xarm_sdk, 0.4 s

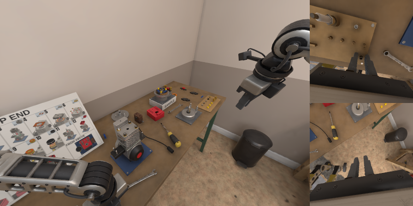R 409 -362 317, 28 -11 -95, 32 -93 20, 15. L 283 103 26, -1 0 -100, 63 -78 -1, 21. Base. Camera 128 -14 542, 82 -13 -55, -16 -99 0
right.set_servo_cartesian([409.5, -361.8, 317.2, 168.2, -13.0, 21.7])
right.set_gripper_position(118)
left.set_servo_cartesian([283.0, 102.6, 26.3, -179.7, 0.2, 38.9])
left.set_gripper_position(161)
base.move(0.0, 0.0, 0.0)

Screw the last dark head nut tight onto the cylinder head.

right.set_servo_cartesian([409.7, -361.9, 316.9, 168.2, -13.0, 21.7])
left.set_servo_cartesian([283.1, 102.5, 21.6, -179.7, 0.2, 39.3])
base.move(0.0, 0.1, 0.0)
